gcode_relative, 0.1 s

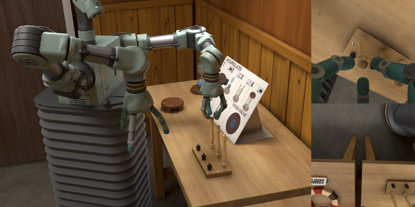R 360 -378 1119, 0 0 -100, 0 100 0, 142, tips 0 -82 147, 71 41 147, -71 41 147. L 506 70 983, 0 0 -100, 100 0 0, 28, tips 0 22 147, 19 -11 147, -19 -11 146. Base. Camera 751 -1375 1710, -29 86 -42, 95 29 -6

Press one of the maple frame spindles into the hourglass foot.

T2 G91 G1 X0.3 Y0.1 Z-3.7 A0.0 B0.0 C0.0 S9.2
T2 M100 (thumb) 0.0 2.3 -0.4
T2 M100 (index) 1.6 -1.2 -0.3
T2 M100 (middle) -1.6 -1.2 -0.3
